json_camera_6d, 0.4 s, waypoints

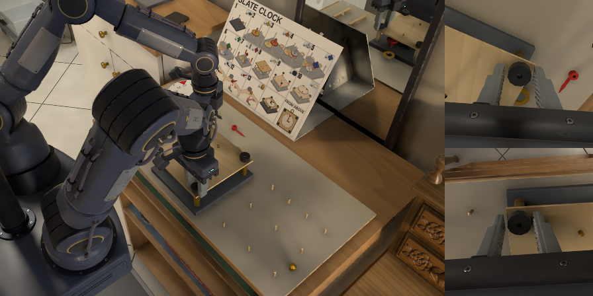R -62 93 1055, -1 70 71, -67 -53 52, 34. L -46 -67 1211, -1 70 72, 50 -62 61, 34. Base. Camera 914, 1 -70 -71
{"right": {"position": [-0.062, 0.093, 1.055], "rotation": [-0.742, 0.474, -0.475, -0.671, -0.534, 0.515], "gripper": 0.034}, "left": {"position": [-0.046, -0.067, 1.211], "rotation": [-0.867, -0.362, 0.343, 0.498, -0.617, 0.609], "gripper": 0.034}, "base": [0.000, 0.000, 0.000]}

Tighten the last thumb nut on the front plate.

{"right": {"position": [-0.062, 0.093, 1.055], "rotation": [-0.739, 0.475, -0.477, -0.673, -0.532, 0.513], "gripper": 0.000}, "left": {"position": [-0.046, -0.068, 1.212], "rotation": [-0.870, -0.358, 0.339, 0.493, -0.617, 0.613], "gripper": 0.000}, "base": [0.000, 0.000, 0.000]}
